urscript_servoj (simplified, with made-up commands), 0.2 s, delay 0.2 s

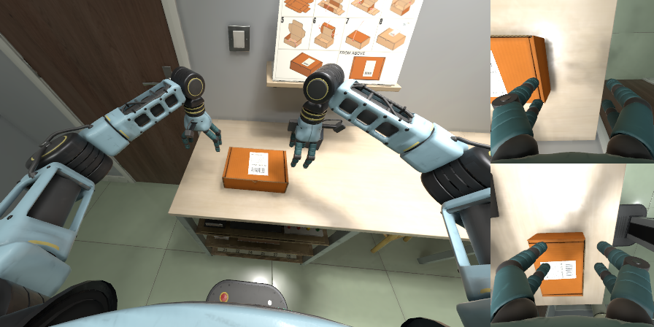R joints 83 32 -73 90 84 -104 -123, 509 -131 194, 0 0 -100, -100 3 0, 71, tips 19 -44 131, 19 43 131, -19 43 131, -19 -44 131. L joints 78 34 -69 77 76 -102 -52, 562 200 160, 0 1 -100, 2 100 1, 96, tips 18 56 131, 19 -56 131, -19 -55 132, -19 56 131. Torso joints 679. Base. Camera 132 7 575, 64 6 -76, 9 -100 0
right: servoj([1.4518, 0.5639, -1.2661, 1.5669, 1.4588, -1.8093, -2.1395])
right: rq_move(94)
right: set_thumb([0.019, -0.044, 0.131])
right: set_index([0.019, 0.043, 0.131])
right: set_middle([-0.019, 0.043, 0.131])
right: set_ring([-0.019, -0.044, 0.131])
left: servoj([1.3607, 0.5902, -1.1965, 1.3353, 1.3280, -1.7749, -0.9076])
left: rq_move(36)
left: set_thumb([0.018, 0.056, 0.131])
left: set_index([0.019, -0.056, 0.131])
left: set_middle([-0.019, -0.055, 0.132])
left: set_ring([-0.019, 0.056, 0.131])
set_torso([0.679])
set_base([0.000, 0.000, 0.0000])

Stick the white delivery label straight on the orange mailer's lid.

halt
